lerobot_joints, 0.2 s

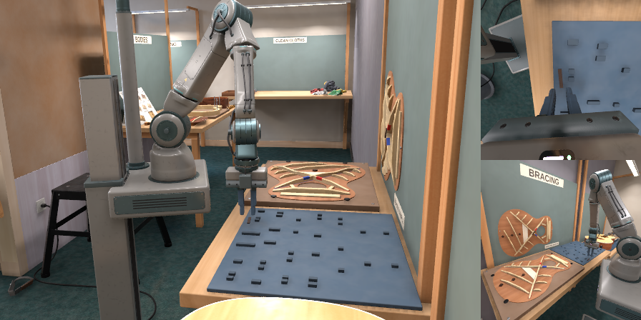R joints 9 29 -45 140 49 27 7, 270 -239 49, 0 0 -100, 97 -23 0, 20. Torso joints 564. Base. Camera 134 -1399 482, 10 97 -24, 99 -11 -3
{"j1.pos": 9.1, "j2.pos": 28.9, "j3.pos": -44.6, "j4.pos": 140.4, "j5.pos": 49.1, "j6.pos": 26.9, "j7.pos": 7.3, "grip.pos": 18, "t1.pos": 564.2, "forward.pos": 0.0, "left.pos": 0.0, "turn_left.pos": 0.0}

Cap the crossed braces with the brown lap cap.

{"j1.pos": 13.1, "j2.pos": 30.4, "j3.pos": -39.7, "j4.pos": 140.9, "j5.pos": 54.0, "j6.pos": 23.6, "j7.pos": 2.9, "grip.pos": 18, "t1.pos": 564.2, "forward.pos": 0.0, "left.pos": 0.0, "turn_left.pos": 0.0}
